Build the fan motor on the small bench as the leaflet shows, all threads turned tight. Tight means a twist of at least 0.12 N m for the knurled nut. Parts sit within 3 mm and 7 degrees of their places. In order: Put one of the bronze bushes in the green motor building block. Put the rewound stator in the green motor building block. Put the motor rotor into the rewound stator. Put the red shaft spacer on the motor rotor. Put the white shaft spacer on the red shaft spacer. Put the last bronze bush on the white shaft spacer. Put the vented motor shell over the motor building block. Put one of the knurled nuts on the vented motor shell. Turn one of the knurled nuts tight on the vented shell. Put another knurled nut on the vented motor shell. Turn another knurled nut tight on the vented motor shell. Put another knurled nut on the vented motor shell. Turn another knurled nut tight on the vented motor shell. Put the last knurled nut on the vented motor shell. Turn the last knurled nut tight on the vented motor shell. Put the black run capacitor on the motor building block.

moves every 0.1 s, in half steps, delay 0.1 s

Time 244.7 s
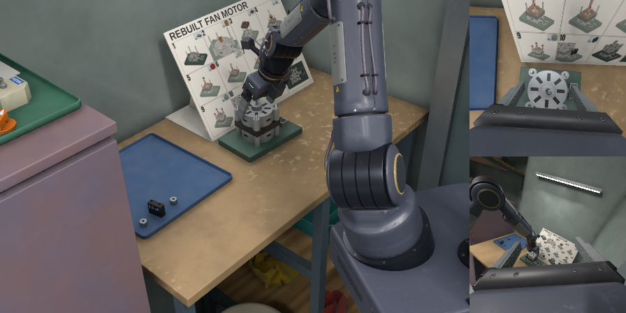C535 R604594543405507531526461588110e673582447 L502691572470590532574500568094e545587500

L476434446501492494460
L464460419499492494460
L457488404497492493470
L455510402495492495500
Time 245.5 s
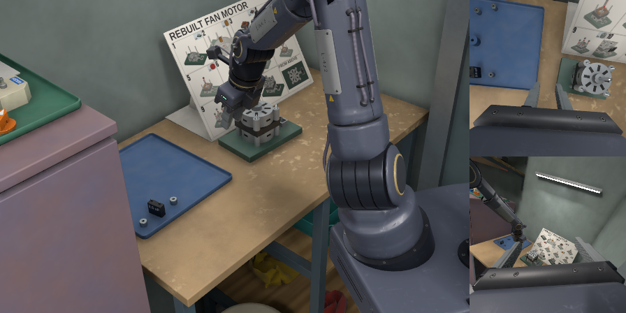C535 R604594543405507531526461588110e673582447 L486684540475594525565497576031e533577478

L432540422486492488500
L429542426484492485500
L426544429484490483500
L424546429485490481500
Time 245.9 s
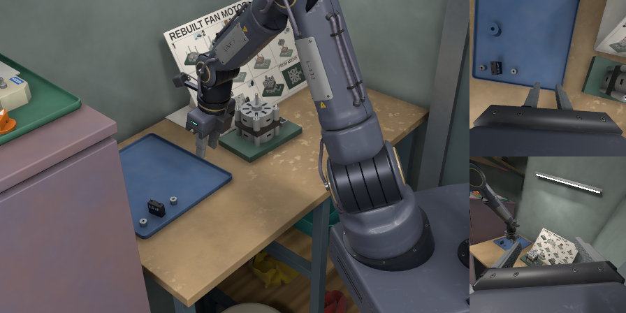C535 R604594543405507531526461588110e673582447 L472693525483598514560499580031e522579477

L428544434483492481500
L435540441485492481500
L451530454488494484500
L465520466492496489500
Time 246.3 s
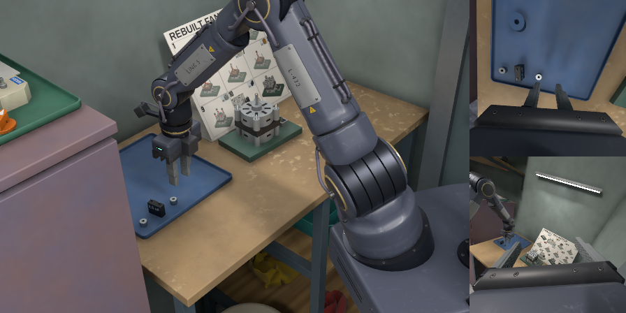C535 R604594543405507531526461588110e673582447 L457702512496600503555500583031e509587482

L483510481
hold
hold
hold
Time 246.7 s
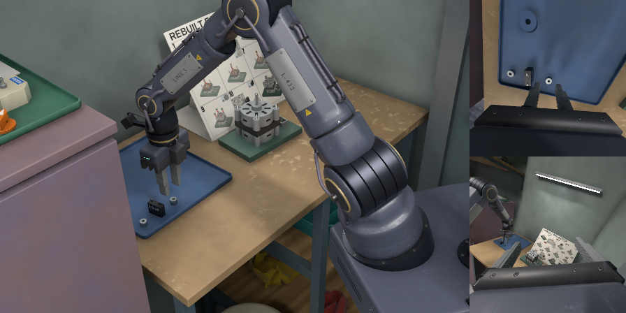C535 R604594543405507531526461588110e673582447 L454704509500600500554500584031e504591484

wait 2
L502510502500498500500
L502524502
L502538502
L500542500
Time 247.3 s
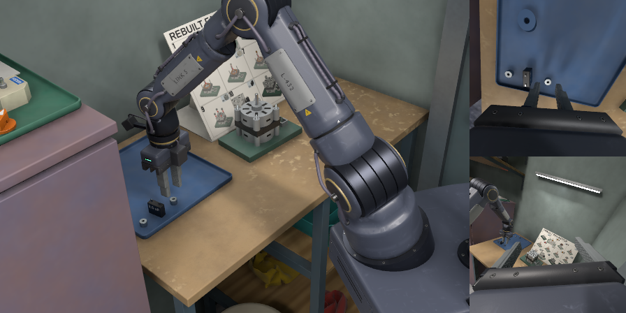C535 R604594543405507531526461588110e673582447 L454706509500600500554500584031e504592485

L502536500
L502524498502498500500
L502510498
hold
